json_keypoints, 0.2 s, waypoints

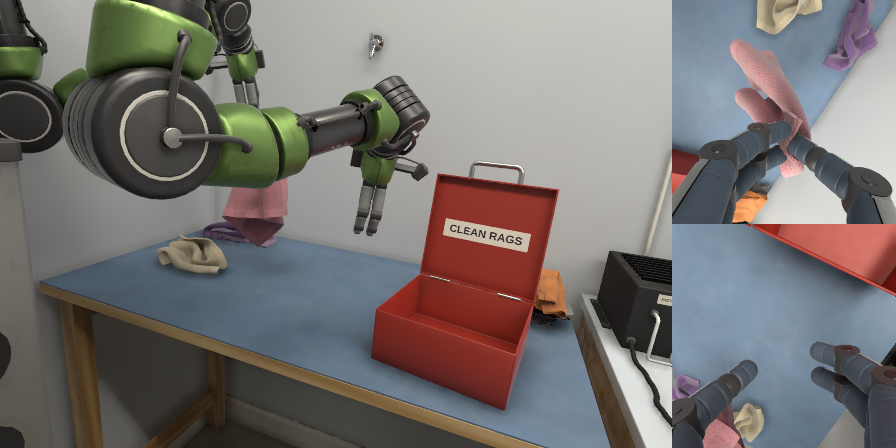R 437 -244 221, 25 21 -94, -89 -34 -31, 44, tips 0 -31 146, 12 30 147, -12 30 147. L 487 40 383, 38 1 -93, 84 42 34, 0, tips 0 12 145, 12 -2 147, -12 -4 147. Base. Camera -257 -481 397, 89 38 -25, 41 -91 7
{"right": {"points": [406.9, -269.4, 334.6, 465.3, -233.5, 231.0, 408.8, -254.9, 211.3], "thumb": [0.0, -30.9, 145.6], "index": [11.5, 29.7, 146.5], "middle": [-11.5, 29.8, 146.7]}, "left": {"points": [442.3, 39.5, 494.7, 495.8, 44.3, 386.9, 478.9, 36.0, 380.0], "thumb": [0.0, 12.0, 145.0], "index": [11.5, -2.4, 146.8], "middle": [-11.5, -3.6, 146.7]}, "base": [0.0, 0.0, 0.000]}

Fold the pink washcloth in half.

{"right": {"points": [406.7, -269.2, 334.6, 465.2, -233.3, 231.2, 408.6, -254.7, 211.3], "thumb": [0.0, -30.3, 145.6], "index": [11.5, 29.3, 146.4], "middle": [-11.5, 29.4, 146.6]}, "left": {"points": [465.0, 12.4, 513.9, 521.6, 16.1, 407.7, 504.4, 9.2, 400.2], "thumb": [0.0, -13.5, 131.1], "index": [11.5, 18.1, 135.6], "middle": [-11.5, 16.4, 135.6]}, "base": [-0.1, 0.1, 0.000]}
